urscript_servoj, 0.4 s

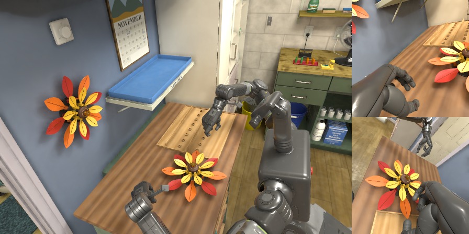R joints 122 59 -80 122 114 -69 -2, 400 -130 171, 0 0 -100, 35 94 0, 28, tips 16 17 107, 16 77 108, 6 44 74, -10 40 66, -21 39 60. L joints 71 64 -36 96 107 -73 -8, 533 283 107, -8 -37 -93, -78 60 -17, 26, tips 15 -26 124, 24 -68 126, 6 -67 125, -10 -40 66, -21 -39 60. Torso joints 143. Base. Camera 145 752 920, 38 -73 -57, -90 -42 -6
servoj([2.1372, 1.0301, -1.3932, 2.1354, 1.9979, -1.2099, -0.0285]) # right
rq_move(180) # right
set_thumb([0.016, 0.017, 0.107]) # right
set_index([0.016, 0.077, 0.108]) # right
set_middle([0.006, 0.044, 0.074]) # right
set_ring([-0.010, 0.040, 0.066]) # right
set_little([-0.021, 0.039, 0.060]) # right
servoj([1.2436, 1.1237, -0.6302, 1.6669, 1.8596, -1.2755, -0.1424]) # left
rq_move(185) # left
set_thumb([0.015, -0.026, 0.124]) # left
set_index([0.024, -0.068, 0.126]) # left
set_middle([0.006, -0.067, 0.125]) # left
set_ring([-0.010, -0.040, 0.066]) # left
set_little([-0.021, -0.039, 0.060]) # left
set_torso([0.143])
set_base([0.000, 0.000, 0.0000])

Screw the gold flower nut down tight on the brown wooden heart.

halt
